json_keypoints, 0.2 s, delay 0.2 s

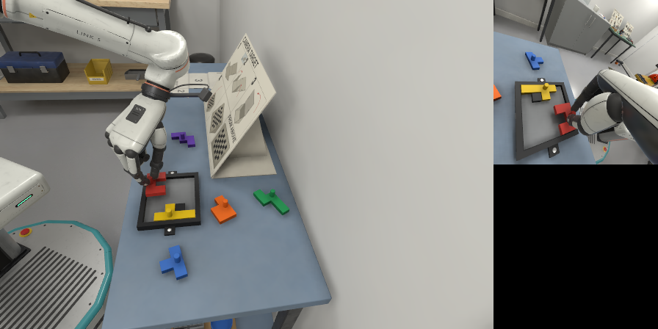R 519 237 859, 1 -1 -100, -17 -98 1, 0, tips 22 54 176, 23 82 177, 9 64 89, -15 61 79, -31 60 72. Base. Camera 887 -138 1352, -22 71 -67, 93 36 7
{"arm": {"points": [517.7, 238.8, 979.2, 520.5, 246.9, 859.1, 517.0, 227.2, 859.3], "thumb": [21.8, 53.6, 175.9], "index": [22.6, 81.7, 177.4], "middle": [9.1, 63.5, 89.1], "ring": [-14.6, 61.1, 79.0], "little": [-31.3, 59.6, 71.9]}, "base": [0.0, 0.0, 0.000]}

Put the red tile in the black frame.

{"arm": {"points": [515.9, 243.7, 973.2, 520.2, 248.8, 852.9, 516.0, 228.9, 853.7], "thumb": [25.0, 70.6, 169.9], "index": [25.0, 65.5, 171.4], "middle": [9.0, 63.5, 88.8], "ring": [-15.0, 61.7, 78.6], "little": [-30.6, 59.5, 71.9]}, "base": [-0.2, 0.1, 0.000]}
